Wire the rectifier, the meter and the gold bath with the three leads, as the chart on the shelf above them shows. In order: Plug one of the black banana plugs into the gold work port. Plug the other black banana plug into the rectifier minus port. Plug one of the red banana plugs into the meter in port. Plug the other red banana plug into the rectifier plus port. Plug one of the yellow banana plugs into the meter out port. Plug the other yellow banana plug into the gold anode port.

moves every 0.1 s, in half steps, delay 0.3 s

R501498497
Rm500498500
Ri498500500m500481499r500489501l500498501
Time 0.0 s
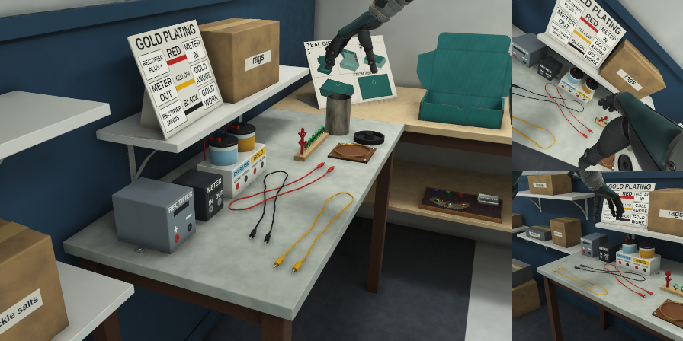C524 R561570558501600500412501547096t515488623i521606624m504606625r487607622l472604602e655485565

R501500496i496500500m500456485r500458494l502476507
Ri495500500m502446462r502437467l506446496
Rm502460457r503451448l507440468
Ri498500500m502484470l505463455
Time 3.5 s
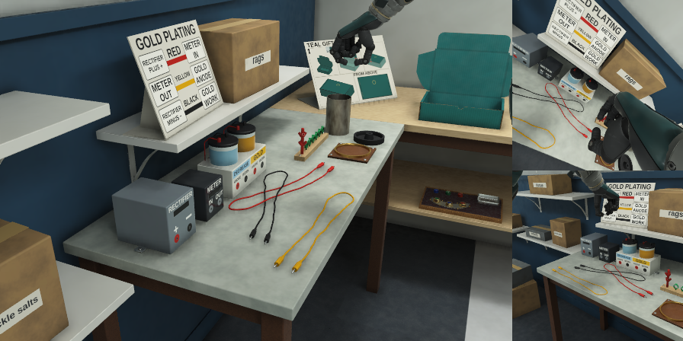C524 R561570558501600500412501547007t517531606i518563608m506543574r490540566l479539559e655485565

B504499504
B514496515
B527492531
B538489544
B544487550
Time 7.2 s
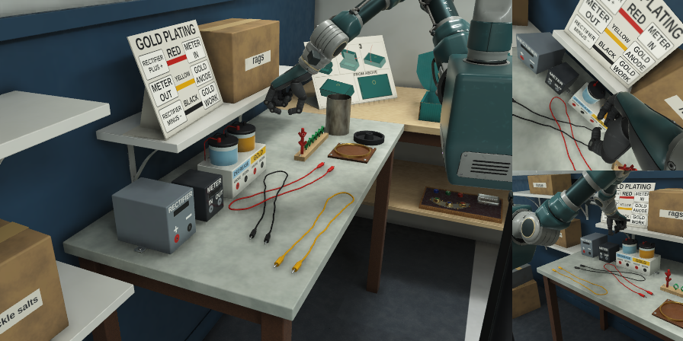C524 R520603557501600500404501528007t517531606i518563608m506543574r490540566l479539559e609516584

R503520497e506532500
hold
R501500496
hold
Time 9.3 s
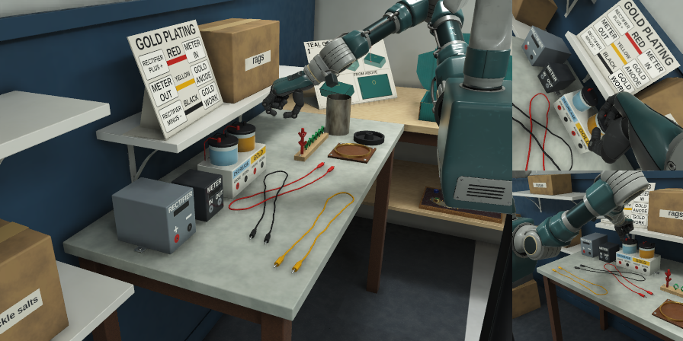C524 R516606570473594522404475490007t517531606i518563608m506543574r490540566l479539559e624534589

R503490508541456526500
R503490503546456526500
R504492499550456527500
R504494492555456529500
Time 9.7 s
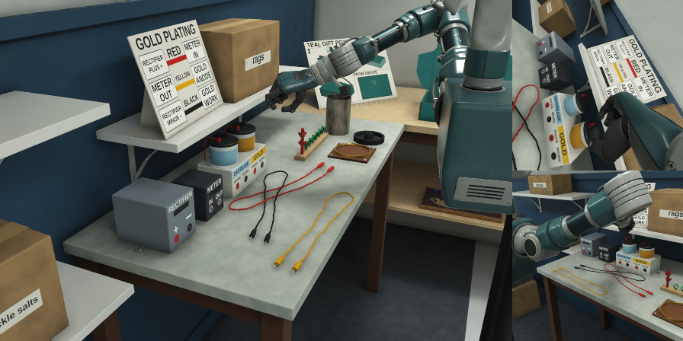C524 R515602574450580534417467455007t517531606i518563608m506543574r490540566l479539559e632543593

R504498482558454530500
R504502469560452530500
R502508459564450530500
R502512446567448533500
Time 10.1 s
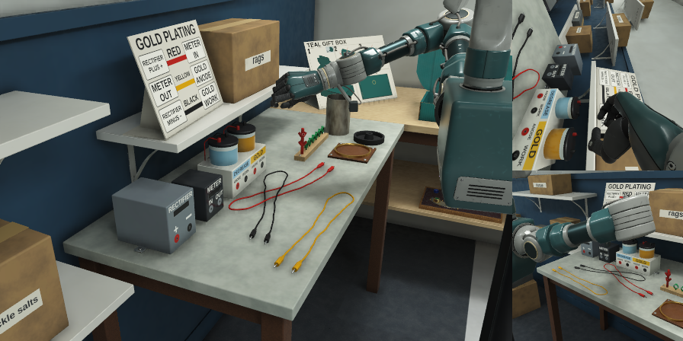C524 R515600573425553539443477421007t517531606i518563608m506543574r490540566l479539559e639557597

R503516433568446535500
R504518422569446537500e488576513
R505524413571444538500e481574511
R506528404574444541500e470572511
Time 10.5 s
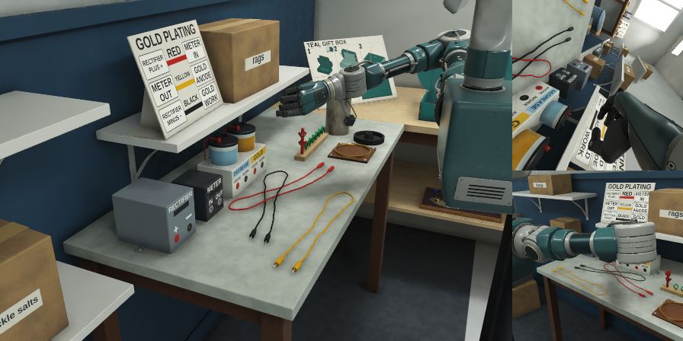C524 R514601564406522526474505404007t517531606i518563608m506543574r490540566l479539559e641567599

R509532401575442543500e460566508
R510534397574442546500e456558507
R512536398575440548500e446550504
R517542398575440548500e441542502
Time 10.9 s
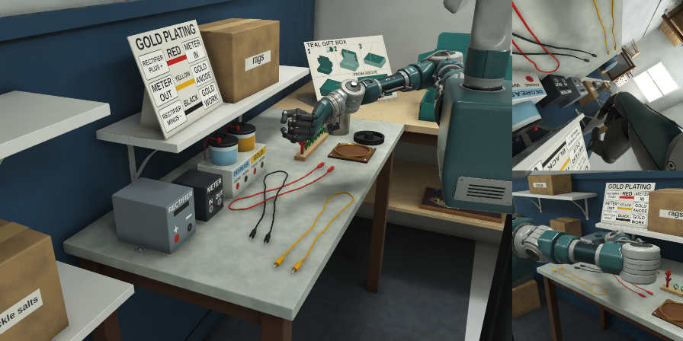C524 R516606542402486483507557418007t517531606i518563608m506543574r490540566l479539559e635585602

R519546406575442549500e440540498
R519550412575442549500e435530498
R518552421573442550500e435526496
R515550431573444550500e432516495
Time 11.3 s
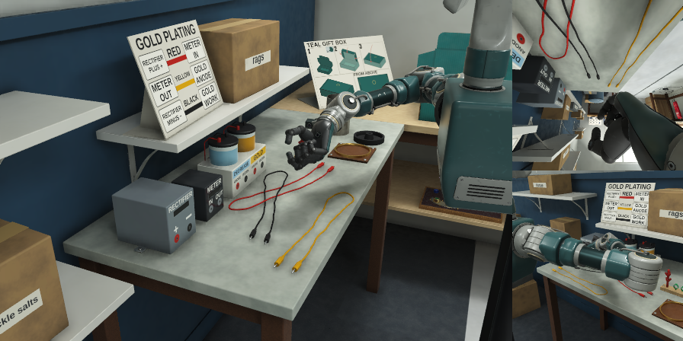C524 R519613522423478440508590456007t517531606i518563608m506543574r490540566l479539559e626593602

R513550442571446549500e433508492
R508548452571448549500e433500492
R504546463568450548500e438496493
R501540472566454547500e438490488
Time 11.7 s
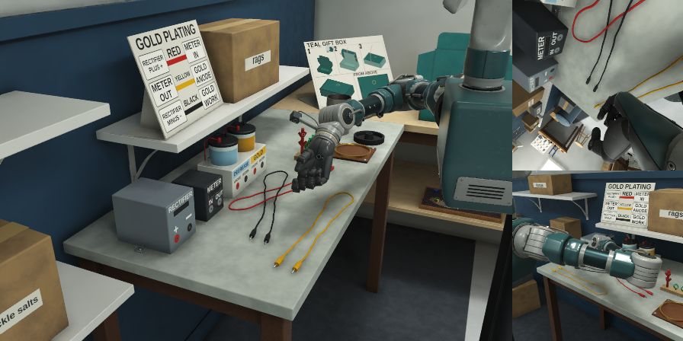C524 R525626504466502406475596510007t517531606i518563608m506543574r490540566l479539559e608599601

R495534481562456543500e443488489
R491528486560460542500e447486487
R487524492557464539500e450486486
R483518495553468536500e453480487
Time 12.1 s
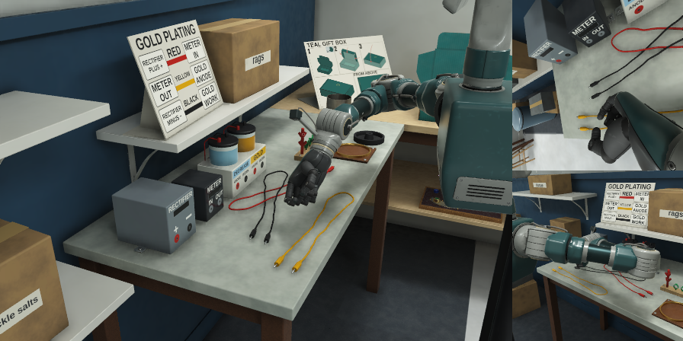C524 R526636498493540408438570535007t517531606i518563608m506543574r490540566l479539559e595597599

R482514498548470534500e457478486
R481508500544472533500e463476486
R484504502540476528500e471484489
R484500502535482526500e473482489
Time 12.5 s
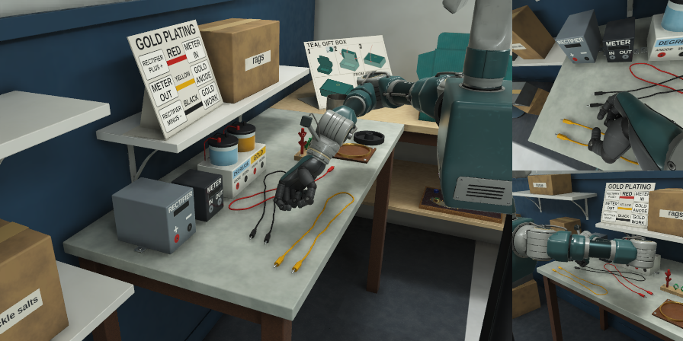C524 R523641499499567426416540538007t517531606i518563608m506543574r490540566l479539559e587595596

R485498501529484521500
R487496500526486518500
R492498501519490512500
R494496500512494510500
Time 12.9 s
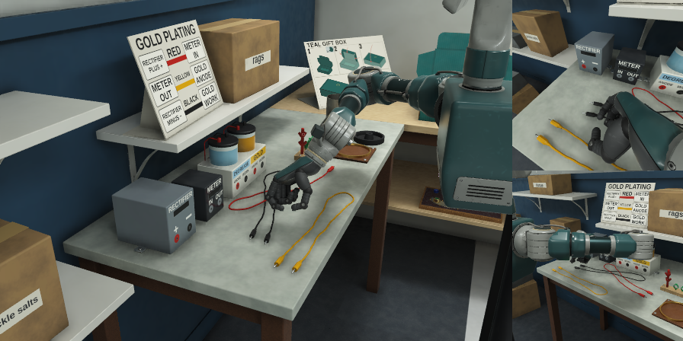C524 R518643500494585448405510529007t517531606i518563608m506543574r490540566l479539559e579590593

R497498499508496505500
hold
hold
hold
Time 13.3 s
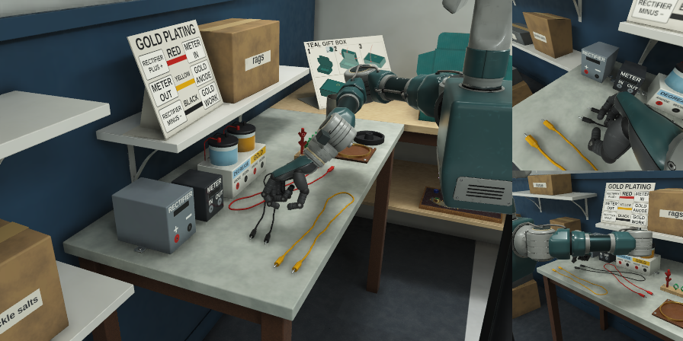C524 R517643501490589457403501524007t517531606i518563608m506543574r490540566l479539559e577589593

R485516505
R469532513e502512499
R467538514e500508500
R474528509499502503500
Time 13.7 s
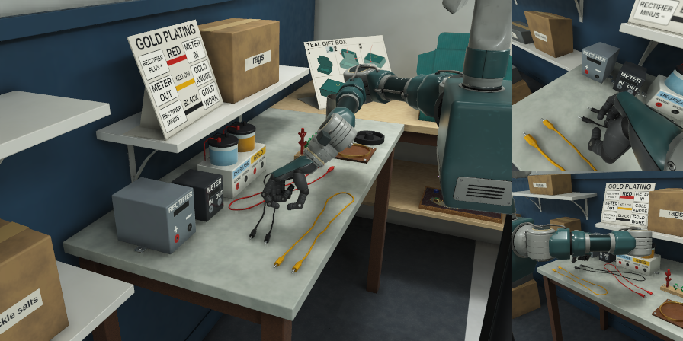C524 R516644502490590457403500523007t517531606i518563608m506543574r490540566l479539559e577589592

R485516505
hold
hold
R501500497
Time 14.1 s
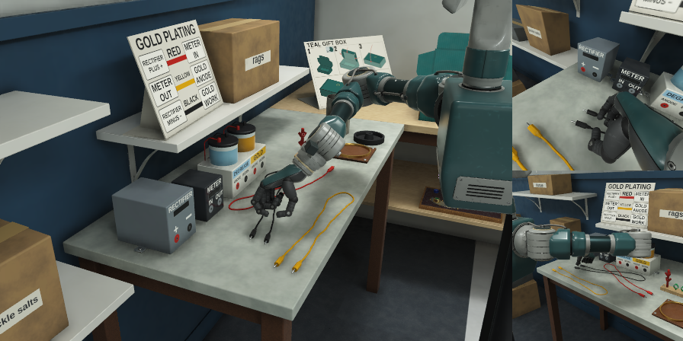C524 R510650504489590457403500524007t517531606i518563608m506543574r490540566l479539559e576591592

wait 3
R501506480
R502514463502498499500
R499526456
R495534463
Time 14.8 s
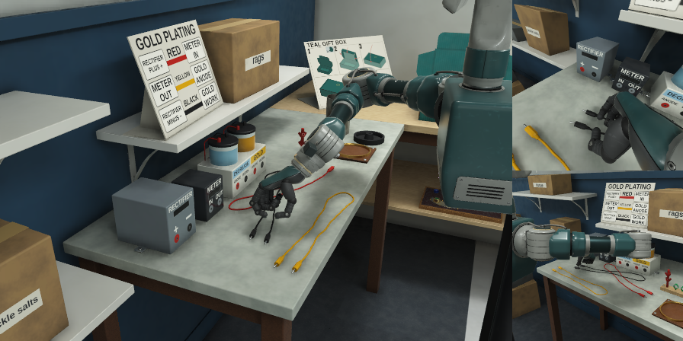C524 R510650504489590457403500524007t517531606i518563608m506543574r490540566l479539559e576592592

R493534479
R492526490
R495514498
hold
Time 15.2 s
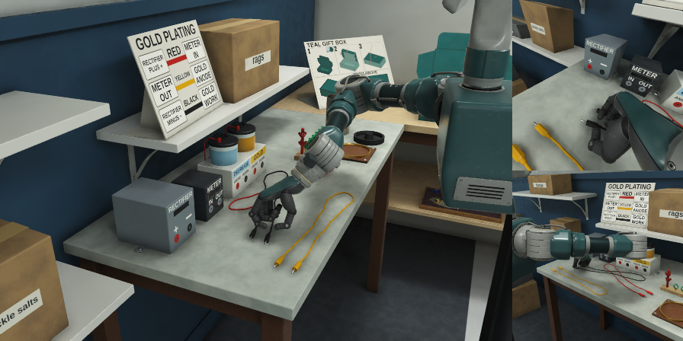C524 R509655497490590458403500523007t517531606i518563608m506543574r490540566l479539559e570596587

hold
hold
hold
hold
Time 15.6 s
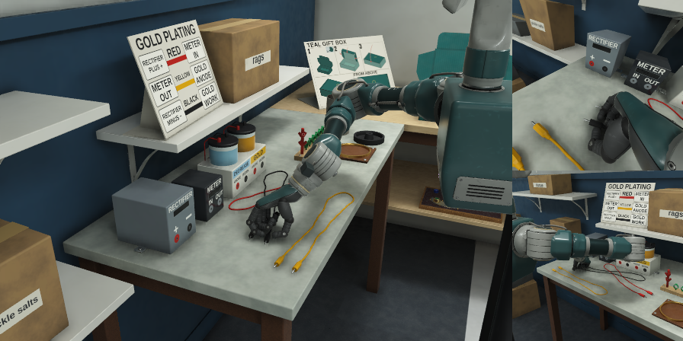C524 R508659496490590458403500523007t517531606i518563608m506543574r490540566l479539559e569599586

R499502498
R499504498
R499506498
R497506499
R497506499
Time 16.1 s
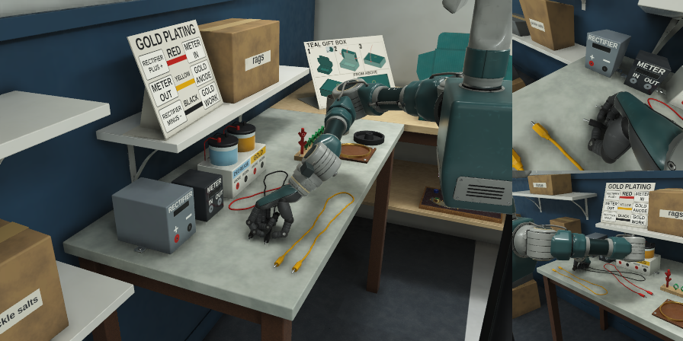C524 R508659496490590458403500523007t517531606i518563608m506543574r490540566l479539559e569599586

R497504499
R501500497
hold
hold
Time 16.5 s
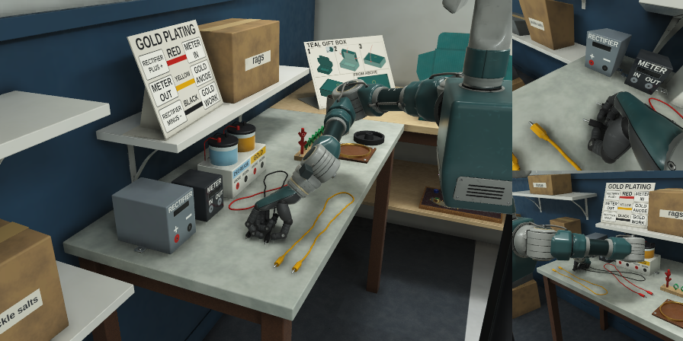C524 R507660497490590458403500523007t518531606i518563608m506543574r490540566l479539559e569599586

Rt500499501
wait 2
Rt500501501i500498500
Rt500505500i501495500
hold
Ri500495500
Rt500499500
Rt500500499i500497498m500500499r500500499
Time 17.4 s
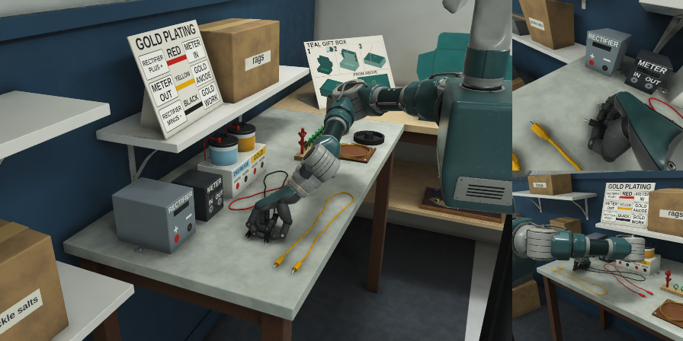C524 R507660496490590458403500523002t518535606i519559608m506543574r490540566l479539559e569599586

Rt500504497i501495496m500500497r500500497l500500498
Rt500506496i501494496m500500497
Rt500503498i500497499m500500497r500500497l501500497
Rt500503499m500500497r500500497
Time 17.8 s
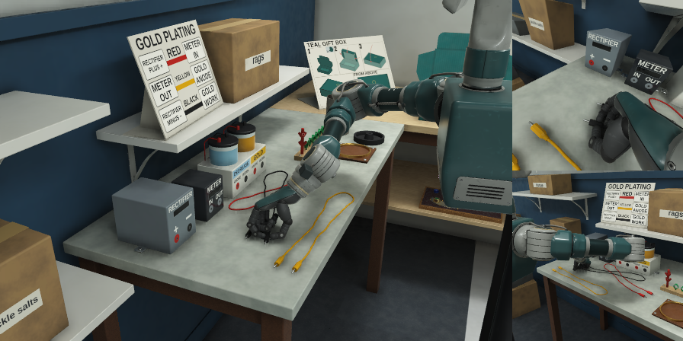C524 R507660497490590458403500523001t518535606i519557607m506543573r490540565l479539559e569599586

Rm500500497l501501498
Rm500500497r500500497l500500498
Ri501496499m500500497l500500498
R502498499m500500497r500501497l500500498
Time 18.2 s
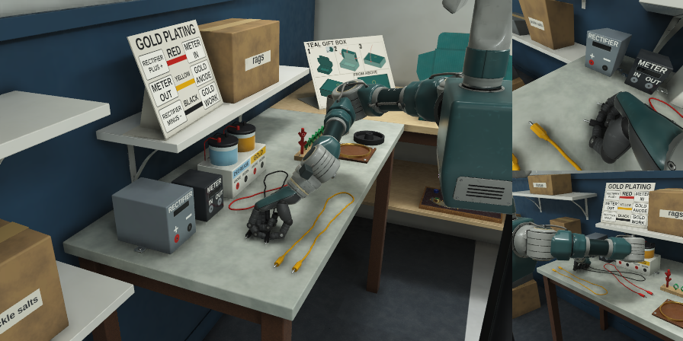C524 R507660497490590458403500523000t518535605i519557607m506543569r490540561l479540556e569599586

R501478502500506500500
R501454508499512498500m500501498l500501498
R497446522497530497500
R497456539494548496500t501504499r500501499l500501499
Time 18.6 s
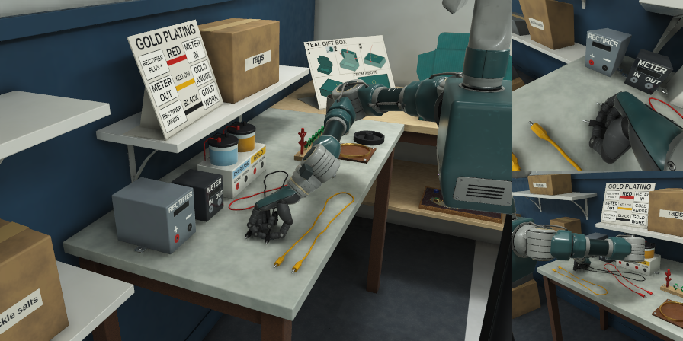C524 R507659497489590458403500525000t518535606i519557608m506543565r490541558l479540553e569599586

R496466548492560496500
R494470549492562496500t501506498i501495498m500501499r500501499l500501499
R494470547492562496500t501506497i501494497r499501499
R494470547494564496500t501507496i501493496
